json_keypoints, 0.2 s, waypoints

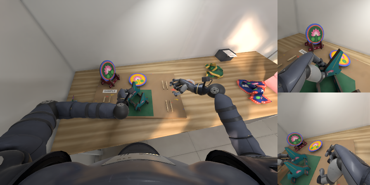R 480 -205 142, -9 82 -56, 100 7 -5, 27, tips 16 18 107, 16 76 108, 6 44 74, -10 40 66, -22 39 60. L 479 49 99, 53 -50 -69, -69 -72 0, 3, tips 14 -37 125, 23 -55 126, 6 -55 125, -10 -42 56, -22 -42 51. Camera 123 -1 615, 58 0 -82, 0 -100 0
{"right": {"points": [490.0, -303.8, 209.6, 456.3, -206.8, 143.2, 503.1, -203.5, 140.9], "thumb": [16.2, 17.8, 106.6], "index": [16.1, 76.1, 107.7], "middle": [6.4, 43.5, 74.2], "ring": [-10.0, 40.5, 65.9], "little": [-21.7, 39.5, 59.5]}, "left": {"points": [416.2, 109.6, 181.7, 471.2, 40.8, 99.4, 487.3, 57.4, 99.5], "thumb": [13.9, -36.7, 124.6], "index": [22.7, -54.6, 126.3], "middle": [5.6, -55.2, 124.7], "ring": [-10.1, -41.9, 56.3], "little": [-21.7, -41.5, 51.3]}}

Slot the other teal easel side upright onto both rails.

{"right": {"points": [490.0, -303.7, 209.6, 456.2, -206.7, 143.2, 503.0, -203.3, 140.9], "thumb": [16.2, 17.9, 106.6], "index": [15.7, 76.4, 107.7], "middle": [6.4, 43.7, 73.6], "ring": [-10.0, 40.5, 66.1], "little": [-21.6, 39.5, 59.3]}, "left": {"points": [416.5, 109.7, 176.7, 472.7, 41.8, 94.5, 486.6, 56.2, 94.6], "thumb": [18.0, -63.7, 112.9], "index": [20.5, -39.4, 120.1], "middle": [5.3, -45.0, 119.5], "ring": [-10.5, -41.4, 56.8], "little": [-21.3, -41.5, 51.3]}}
